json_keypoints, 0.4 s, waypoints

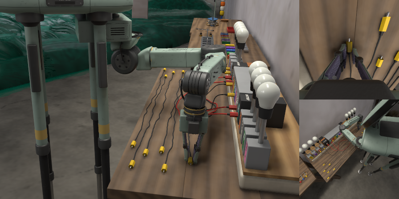R 332 -501 18, 0 0 -100, -93 37 0, 14. Base. Camera -55 -1389 588, 25 90 -37, 97 -26 2
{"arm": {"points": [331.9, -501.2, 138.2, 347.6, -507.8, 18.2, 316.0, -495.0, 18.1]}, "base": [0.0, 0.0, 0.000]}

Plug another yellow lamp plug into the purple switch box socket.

{"arm": {"points": [381.7, -420.9, 239.0, 392.0, -420.8, 119.0, 371.6, -422.0, 119.0]}, "base": [0.1, -0.1, 0.000]}
